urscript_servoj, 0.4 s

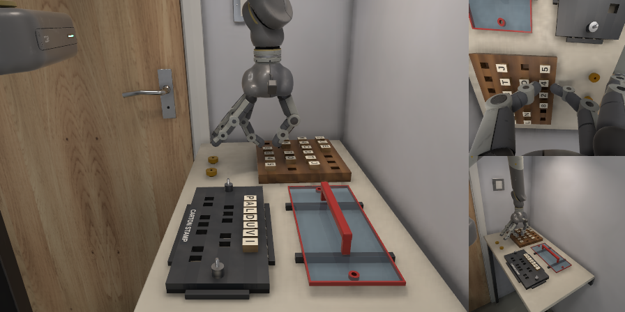R joints -5 50 17 108 -38 31 -133, 538 168 92, -1 0 -100, -98 20 1, 17, tips 0 -23 174, 30 119 162, 0 17 175, -30 121 161. Torso joints 950. Camera 347 -590 354, 13 92 -36, 99 -16 -4
servoj([-0.0844, 0.8708, 0.3034, 1.8894, -0.6698, 0.5432, -2.3152])
rq_move(227)
set_thumb([0.000, -0.023, 0.174])
set_index([0.030, 0.119, 0.162])
set_middle([0.000, 0.017, 0.175])
set_ring([-0.030, 0.121, 0.161])
set_torso([0.950])

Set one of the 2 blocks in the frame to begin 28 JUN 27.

servoj([-0.1685, 0.9567, 0.3031, 1.7671, -0.6772, 0.5800, -2.2741])
rq_move(207)
set_thumb([0.000, -0.027, 0.176])
set_index([0.030, 0.125, 0.156])
set_middle([0.000, 0.025, 0.178])
set_ring([-0.030, 0.125, 0.157])
